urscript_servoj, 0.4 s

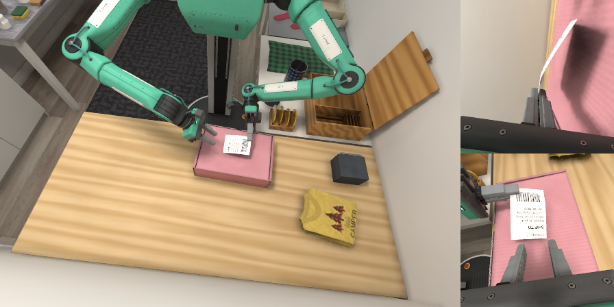R joints 66 31 -83 99 -90 46 -31, 571 46 165, 1 71 -71, 100 -3 -1, 34. L joints 68 41 -122 124 -30 -97 19, 538 192 144, 98 7 -17, -18 12 -98, 0. Torso joints 722. Base. Camera 1003 113 888, -46 1 -89, -11 99 7
servoj([1.1555, 0.5449, -1.4553, 1.7207, -1.5623, 0.7994, -0.5432]) # right
rq_move(177) # right
servoj([1.1851, 0.7140, -2.1332, 2.1593, -0.5256, -1.6887, 0.3372]) # left
rq_move(255) # left
set_torso([0.722])
set_base([0.000, 0.000, 0.0000])

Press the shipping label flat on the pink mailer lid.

servoj([1.1539, 0.5446, -1.4557, 1.7191, -1.5623, 0.7985, -0.5452]) # right
servoj([1.1449, 0.7129, -2.1256, 2.1290, -0.5921, -1.6909, 0.2814]) # left
set_torso([0.723])
